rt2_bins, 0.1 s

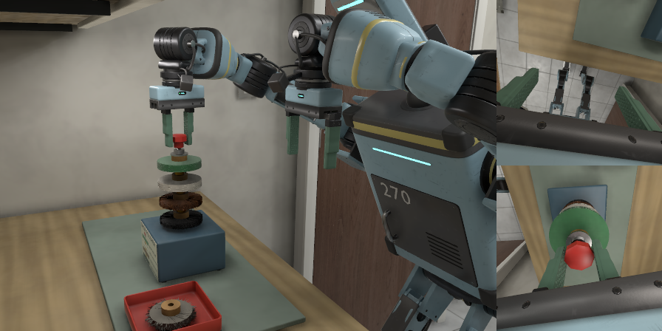R 590 -239 313, 1 0 -100, 99 16 1, 36. L 432 49 326, 0 0 -100, 0 -100 0, 110. Base. Camera 876 700 507, -43 -87 -25, -90 44 1

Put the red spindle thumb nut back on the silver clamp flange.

0 128 128 128 128 128 85 196 128 128 128 128 128 128 0 128 128 128
